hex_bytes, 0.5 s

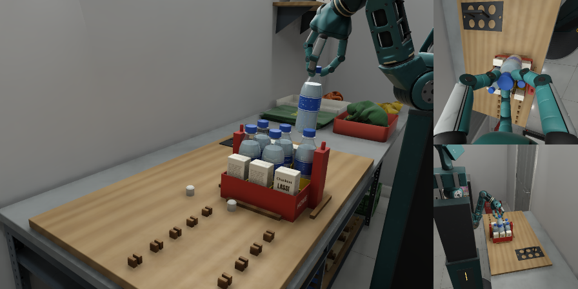R 258 89 882, -15 95 27, 46 31 -83, 23, tips 0 -18 152, 17 10 152, -18 10 151. Base. Camera 434, 1 32 95, 100 -3 0

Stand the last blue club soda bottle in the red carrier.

42B9E152581C6CF47DDA1800800800800800800800800800800800800
